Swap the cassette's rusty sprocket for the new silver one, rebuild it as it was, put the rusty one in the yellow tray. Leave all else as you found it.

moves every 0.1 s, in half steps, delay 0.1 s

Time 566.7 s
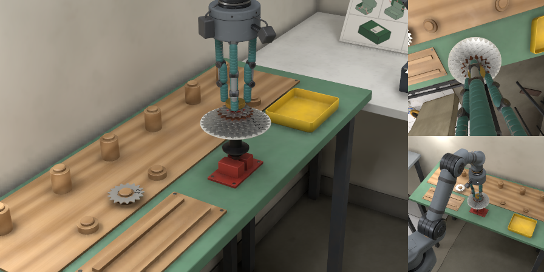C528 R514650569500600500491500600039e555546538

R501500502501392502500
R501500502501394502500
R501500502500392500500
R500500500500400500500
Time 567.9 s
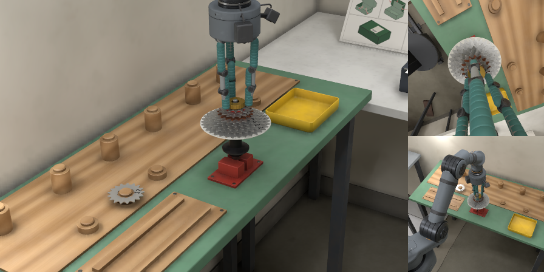C528 R514650569500600500404500528046e556547538

R500500500500508500500
R500500500500546500500e506502501
R500500500500586500500
R501500502500604500500
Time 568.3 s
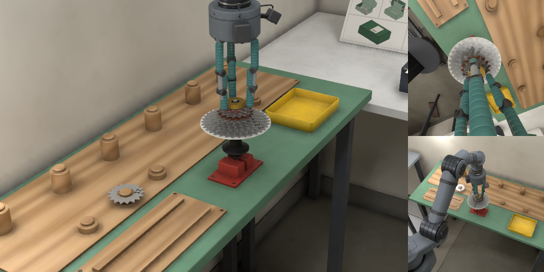C528 R514650569500600500409500542046e556547539

R499500498500608500500
R499500498500608500500
R500498500500606500500
R501500502500606500500
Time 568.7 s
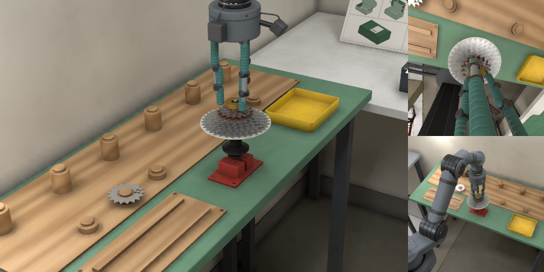C528 R514649569500600500477500597046e555546538

R500500500500606500500
R500500500500608500500
R500500500500608500500
R500500500500606500500
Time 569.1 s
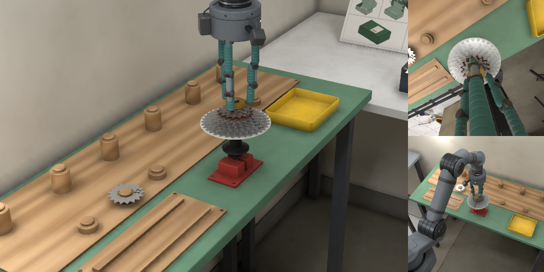C528 R514649569500600500547500588046e554546537

R500500500500606500500
R500500500500606500500
R498500501500608500500
R500500500499608498500
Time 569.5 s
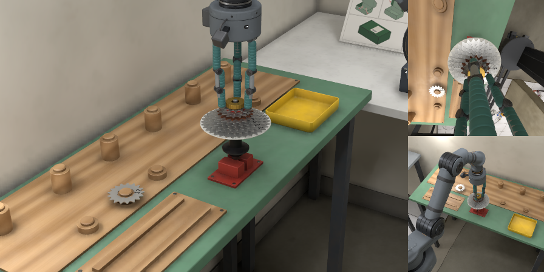C528 R514649569500600500599500517046e553545536

R500500500499606498500
R500500500502606499500
R500500500502606499500
R500500500500606500500
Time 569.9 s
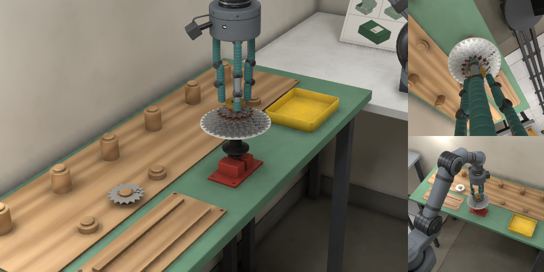C528 R514650569500600500585500448046e551545535

R500500500500606500500
R500500500500608500500
R500500500500606500500
R500500500500606497500
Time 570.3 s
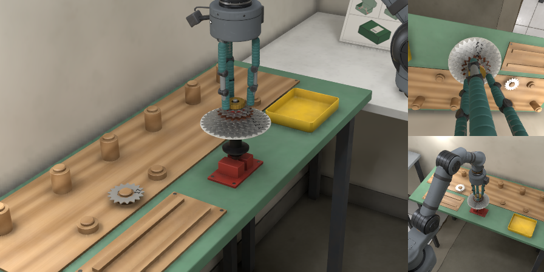C528 R514650569499600500510500401046e550545533

R500500500500600497500e496502498
R499500498500562500500
hold
R500500500500502500500
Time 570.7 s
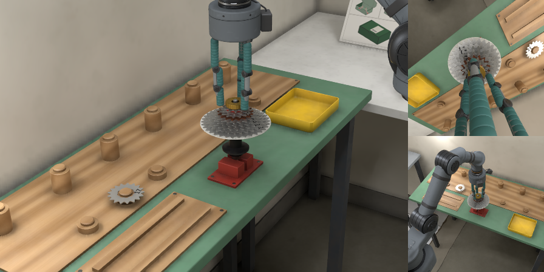C528 R514650569500600500455500411046e550545533

R500500500500500500489
hold
hold
hold
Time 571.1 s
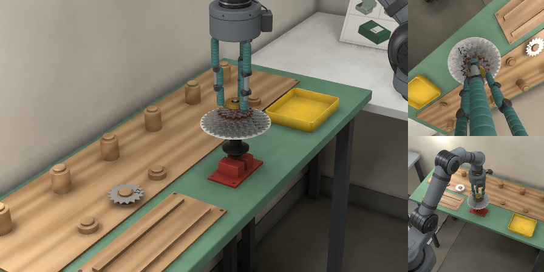C528 R514650569500600500454500411040e550545533

hold
hold
R500500500500492500495
R500500500500454500500
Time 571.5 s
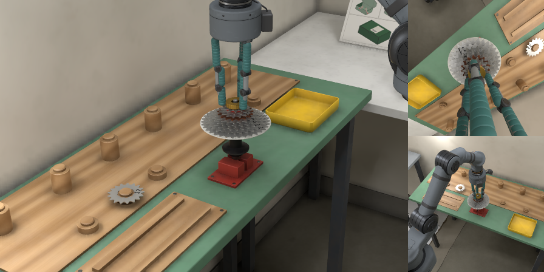C528 R514650569500600500454500411039e550545533

R500500500500414500500
R500500500500396500500
R500500500500392500500
R500500500501394502500
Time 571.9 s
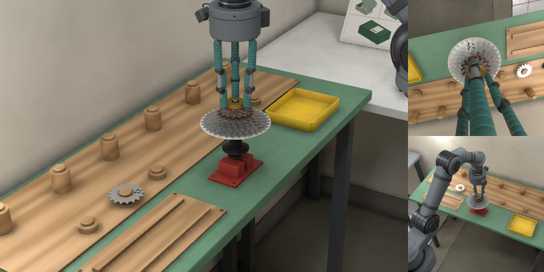C528 R514649569500600500517500401039e550545534

R500500500501394502500
R500500500500392500500
R500500500500394500500
R501498502500394500500
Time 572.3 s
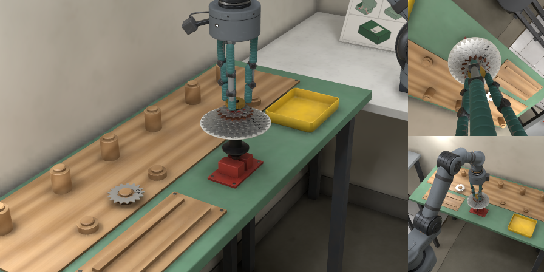C528 R514649569500600500583500444039e552545535

R501498502500392500500
R501498502501392502500
R501498502501392502500
R501498502500392500500
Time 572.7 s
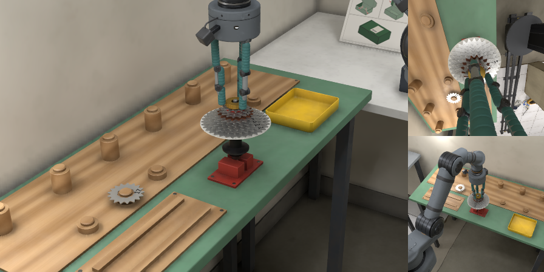C528 R514649569500600500599500512039e553545536

R501498502500394500500
R501498502500394500500
R501498502500394500500
R501498502501392502500
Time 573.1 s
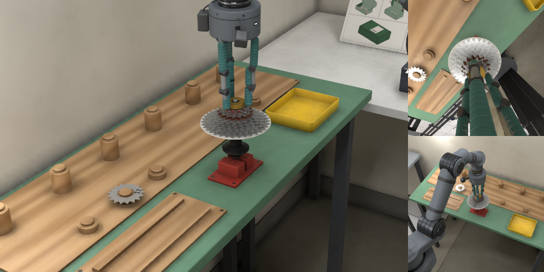C528 R514649569500600500559500581039e554546537

R501498502501392502500
R501498502501392502500
R501498502501392502500
R501498502501394502500
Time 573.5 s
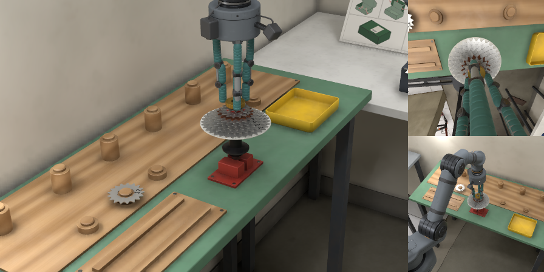C528 R514649569500600500471500596039e555547538

R501498502501392502500
R501498502501392502500
R501498502500400500500
R501498502500438500500
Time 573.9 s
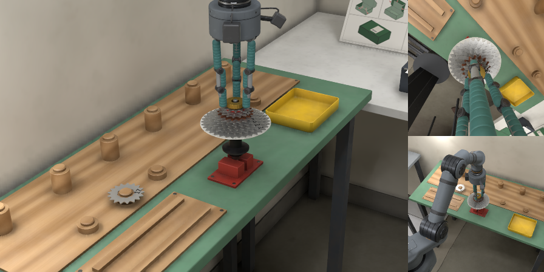C528 R514649569500600500415500553039e556547538

hold
hold
hold
R501498502500500500510
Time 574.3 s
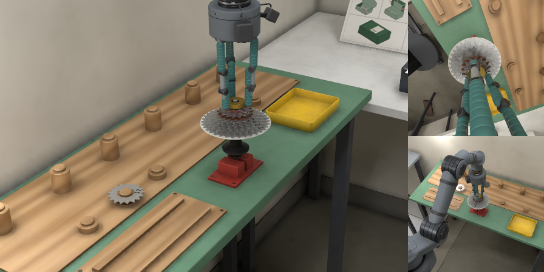C528 R514649569500600500404500528039e556547539

R501498502500500500507
hold
hold
R499502498500526500500
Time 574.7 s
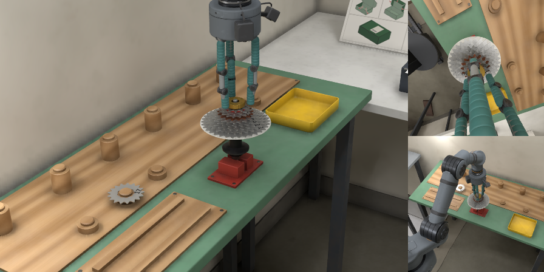C528 R514649569500600500404500528046e556547539

R499502498500568500500
R500500500500598500500
R500500500500606500500
R499500498500608500500
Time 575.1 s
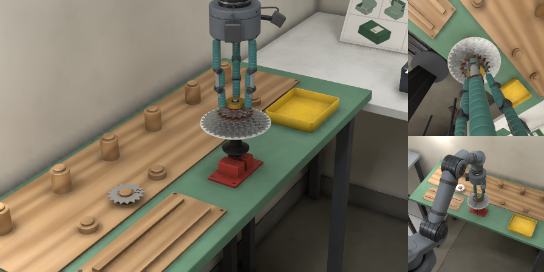C528 R514649569500600500425500566046e556547538

R500500500500608500500
R500500500500606500500
R500500500500606500500
R500500500499608498500e500500500
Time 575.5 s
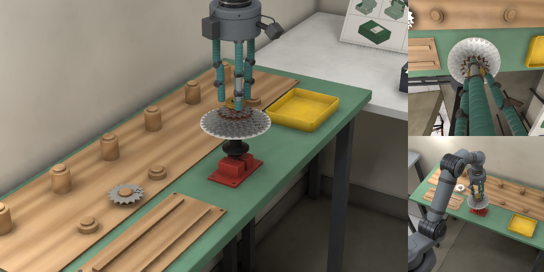C528 R514649569500600500497500600046e555546537

R499500498499608498500
R500500500500606500500
R500500500500606500500
R500500500500606500500
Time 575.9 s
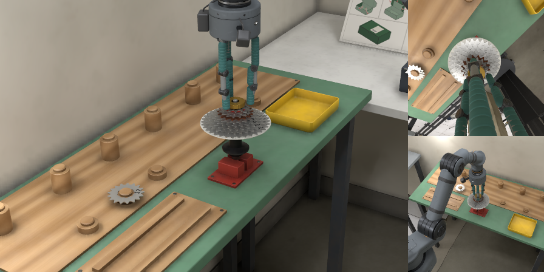C528 R514649569500600500578500563046e554546537

R500500500500606500500
R500500500500608500500
R500498500500608500500
R500498500502606499500
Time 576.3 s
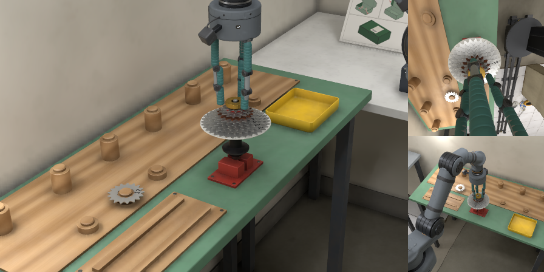C528 R514649569500600500600500496046e553545536

R500500500500606497500
R500500500499608498500
R500500500500608500500
R500500500500606500500
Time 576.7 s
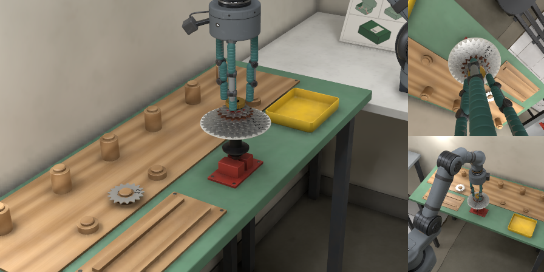C528 R514649569500600500557500418046e551545534

R500500500502606499500
R500500500502606499500
R499500498500608500500
R500500500500584500488
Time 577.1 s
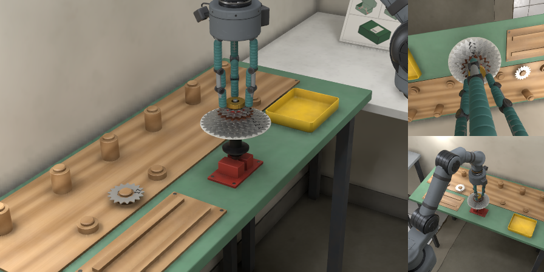C528 R514649569500600500491500400046e550545533

R500500500499538498500
hold
R501500502500500500500
hold
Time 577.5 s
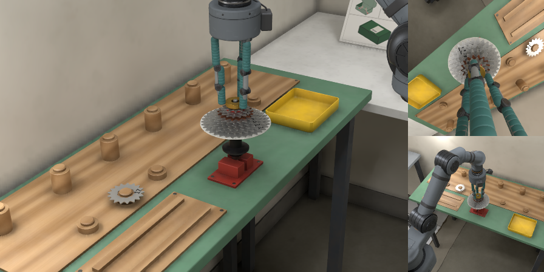C528 R514649569500600500454500411039e549545532

R500500500500500500494
R500500500500476500500
R500500500500432500500
R500500500501402502500
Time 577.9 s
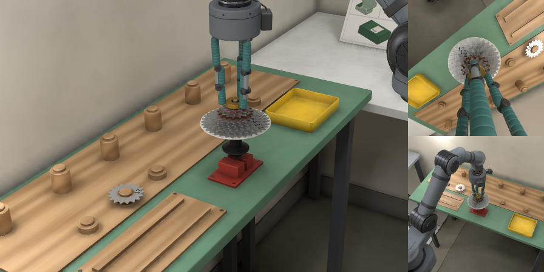C528 R514649569500600500467500406039e549545533

R501500502501394502500
R501500502500392500500
R501500502500392500500
R501500502501394502500
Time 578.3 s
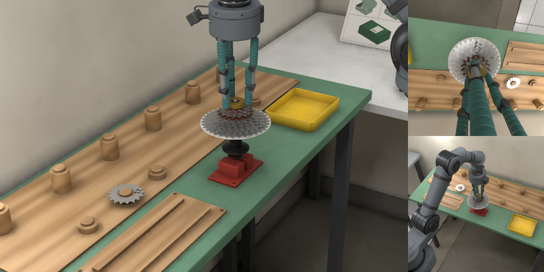C528 R514649569500600500546500411039e551545534

R501500502501394502500
R501500502501392502500
R501500502500392500500e513502511
R501500502500394500500
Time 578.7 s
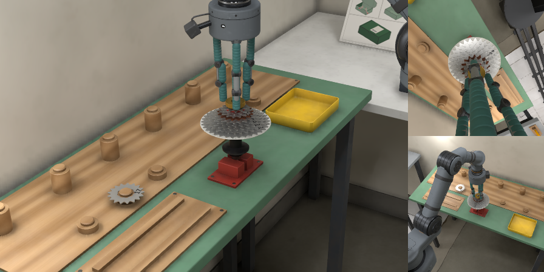C528 R514649569500600500596500472039e552545536

R501500502501394502500
R501500502500394500500
R501500502500392500500
R501500502500392500500
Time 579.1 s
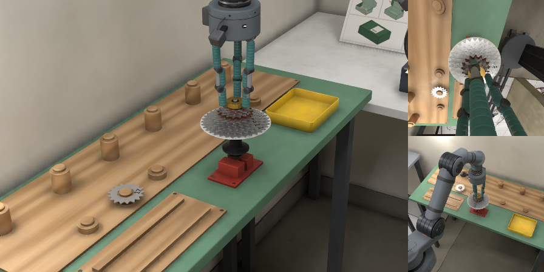C528 R514649569500600500591500542039e553545537

R501500502500392500500
R501500502500394500500
R501500502500394500500
R501498502500394500500
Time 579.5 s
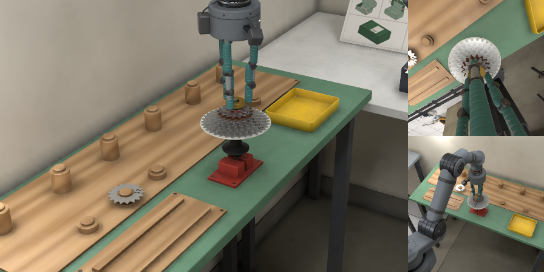C528 R514649569500600500522500598039e555546537

R501498502500392500500
R501498502500392500500
R501498502500392500500
R501498502498394501500
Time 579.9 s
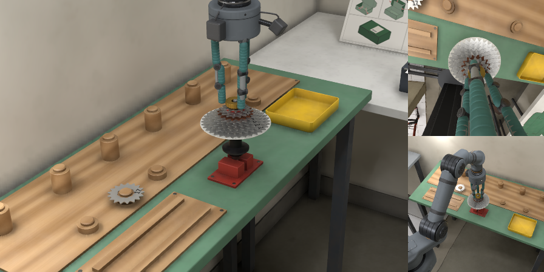C528 R514649569500600500452500588039e556547538

R500498500500394500500
R500498500501416502500
R500498500500460500500
R500500500500490500500
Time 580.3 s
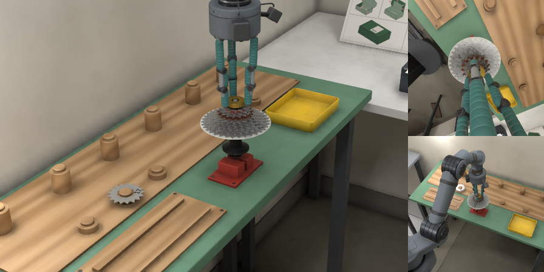C528 R514649569500600500405500533039e557547538

hold
hold
R500488500
R501476502
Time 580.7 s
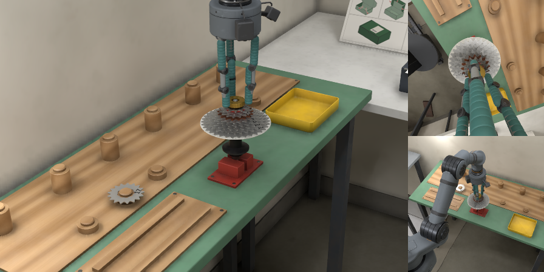C528 R514649569500600500404500528039e557547539

R503462505
R507456510
R520464525500502500500
R533482546500506500500
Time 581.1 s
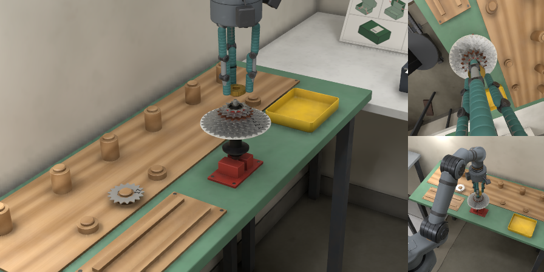C528 R515641570500600500404500528039e559544538

R548496567500508500500
R558504581500510500500
R562518583500510500500
R560534580500512500500
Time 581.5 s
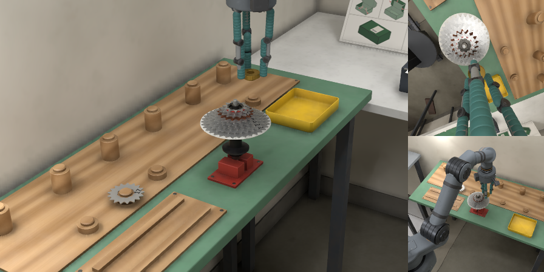C528 R524639584500600500406500534039e564546545

R550556570500512500500
R540576560503514500500
R526594540503514500500
R516602523503512500500
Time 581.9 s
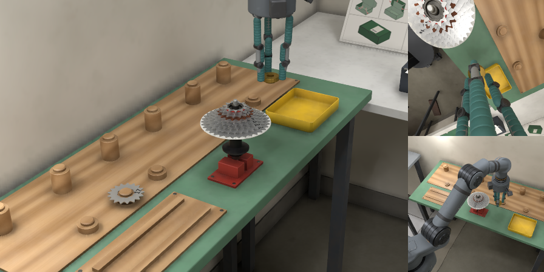C528 R536653601500600499410500544039e568557558

R505604511503512500500
R500602503503510500500
R497588500501508502500
R499570498501506502500
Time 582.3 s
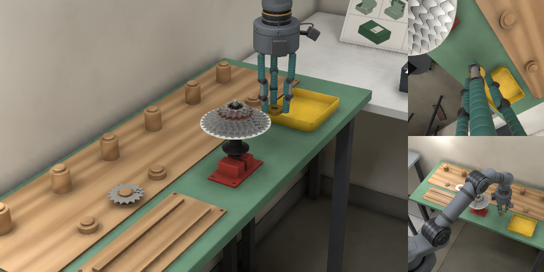C528 R538673603500600500413500550039e566567563

R499548498501504502500
R497528500502504499500
R497512500
R499504498500500500500
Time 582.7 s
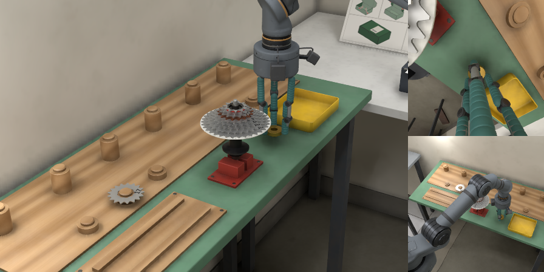C528 R538685603500600500416500554039e565574565

hold
hold
hold
R500502500
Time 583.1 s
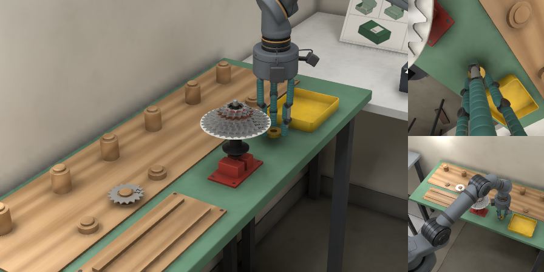C528 R538685603500600500416500554039e565574565

R500504500
R500504500
R500504500
R500504500
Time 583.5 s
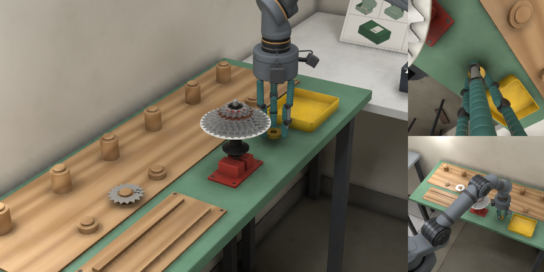C528 R538686603500600500416500554039e564575565

R500504500
R500504500
R500506500
hold
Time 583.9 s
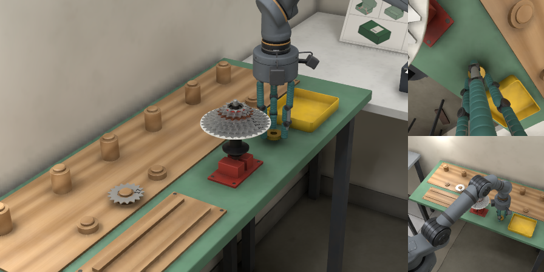C528 R538687603500600500416500554039e564576565

R500504500
R500504500
R500504500
R500504500
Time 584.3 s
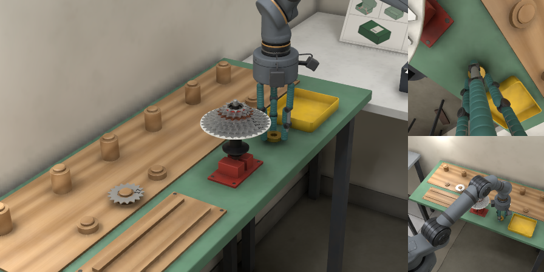C528 R538688603500600500416500554039e564576565

R500506500
R500500500
hold
hold
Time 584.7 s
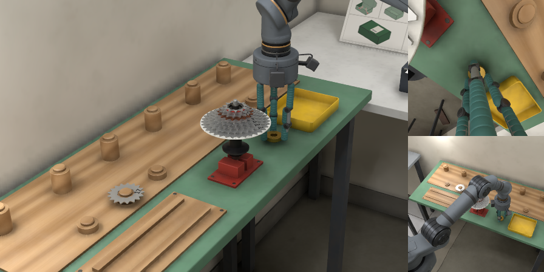C528 R538688603500600500416500554039e564576565

hold
hold
hold
R500500500500500500511
hold
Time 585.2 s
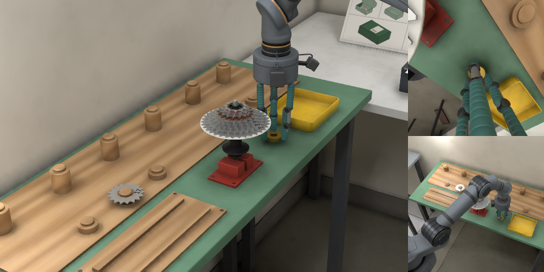C528 R538688602500600500416500554039e564576565

hold
hold
hold
hold
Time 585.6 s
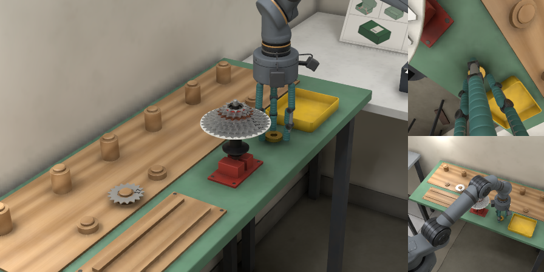C528 R538688602500600500416500554050e564576565

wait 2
R500490500
R500478500
R500458500500502500500
R500440500500504500504
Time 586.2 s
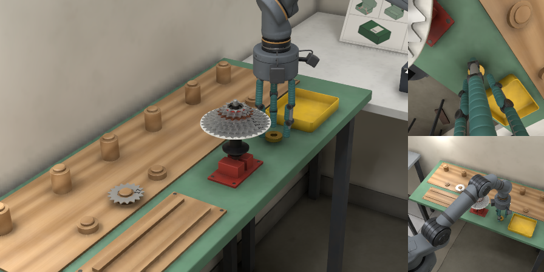C528 R538683603500600500416500554050e565572564

R499420498500514500500
R499406496499522498507
R495400489499528498500
R485402479497532500506
